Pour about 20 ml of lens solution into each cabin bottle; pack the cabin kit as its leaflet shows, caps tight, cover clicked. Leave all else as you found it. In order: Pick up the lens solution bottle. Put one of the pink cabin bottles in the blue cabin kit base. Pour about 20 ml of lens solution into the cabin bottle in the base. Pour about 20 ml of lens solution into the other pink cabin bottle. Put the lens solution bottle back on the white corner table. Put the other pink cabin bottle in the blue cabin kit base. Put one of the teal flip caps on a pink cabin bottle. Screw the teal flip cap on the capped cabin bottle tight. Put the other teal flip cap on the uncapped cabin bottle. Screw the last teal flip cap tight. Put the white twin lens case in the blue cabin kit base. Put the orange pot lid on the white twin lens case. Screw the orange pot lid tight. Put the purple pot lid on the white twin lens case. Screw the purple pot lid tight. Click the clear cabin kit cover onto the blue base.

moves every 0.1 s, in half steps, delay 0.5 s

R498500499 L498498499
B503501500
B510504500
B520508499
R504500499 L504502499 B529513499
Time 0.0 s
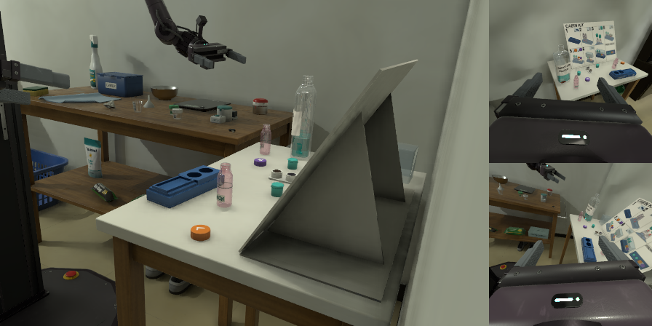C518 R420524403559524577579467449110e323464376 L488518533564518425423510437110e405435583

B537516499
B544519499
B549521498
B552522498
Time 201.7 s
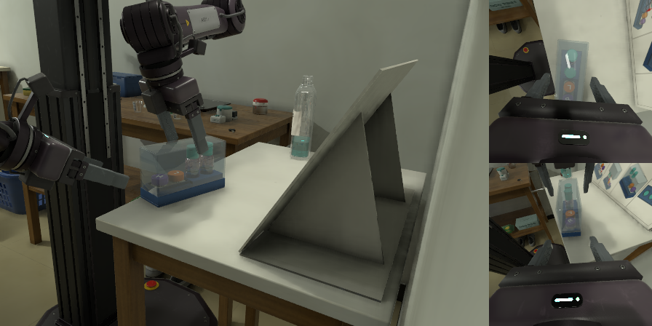C518 R446553392561547563572500430074e384443343 L474545420521595522571501429081e485489495

R496496499 L501494503497500501500
hold
L499498504
hold
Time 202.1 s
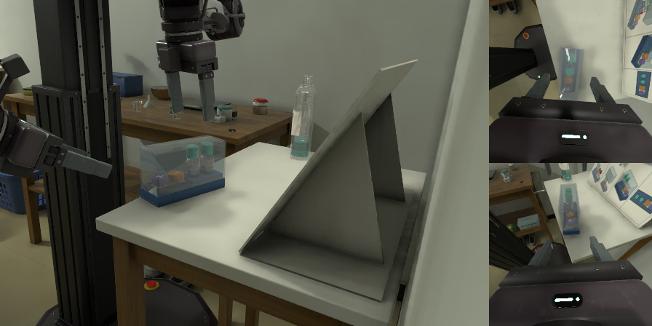C518 R442549388561547563572500430074e381437342 L476534423509599510571501429081e483490505

R499498502
hold
hold
hold
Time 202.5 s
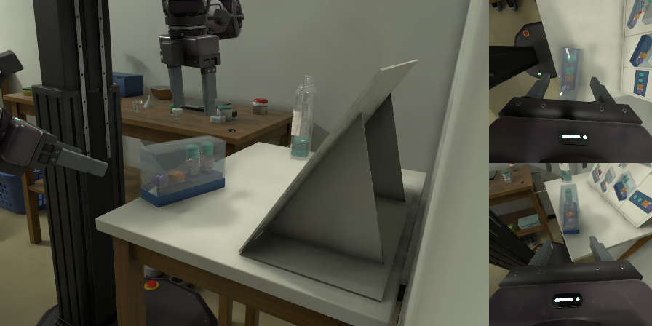C518 R441548388561547563572500430074e381437342 L476533423508599509571500429081e483490506

hold
hold
R501498504
hold
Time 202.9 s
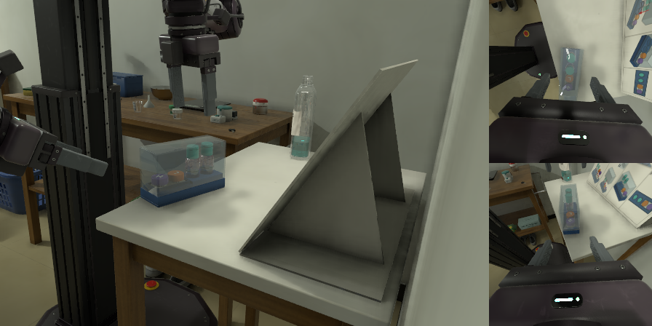C518 R441548388561547563572500430074e381437342 L476533423508599509571500429081e483490506

hold
R499500504
hold
hold
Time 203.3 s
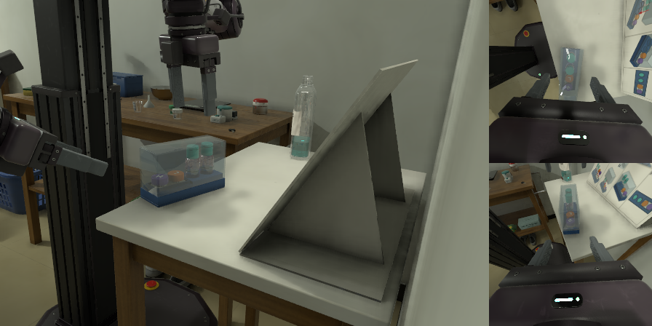C518 R441548388561547563572500430074e381437342 L476533423508599509571500429081e483490506

hold
hold
hold
hold
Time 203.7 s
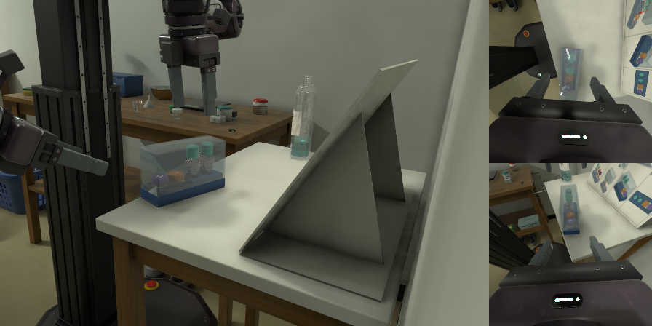C518 R441548388561547563572500430074e381437342 L476533423508599509571500429081e483490506

hold
hold
hold
hold
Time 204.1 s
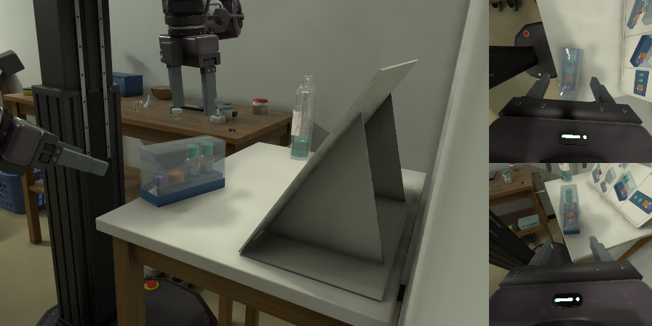C518 R441548388561547563572500430074e381437342 L476533423508599509571500429081e483490506

hold
hold
hold
hold
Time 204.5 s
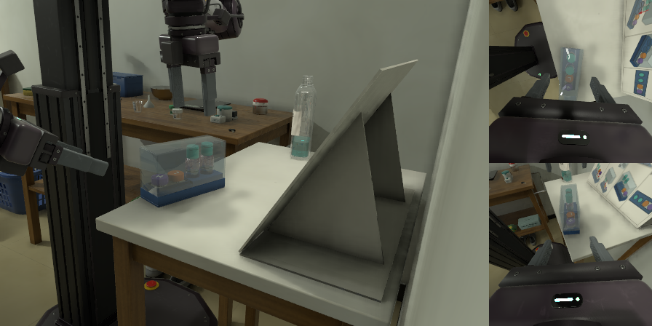C518 R441548388561547563572500430074e381437342 L476533423508599509571500429081e483490506

hold
hold
hold
hold
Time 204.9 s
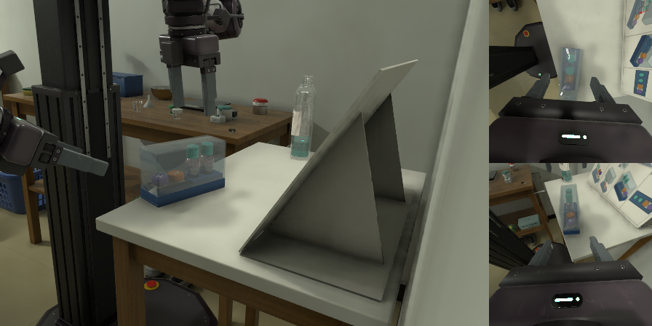C518 R441548388561547563572500430074e381437342 L476533423508599509571500429081e483490506

done
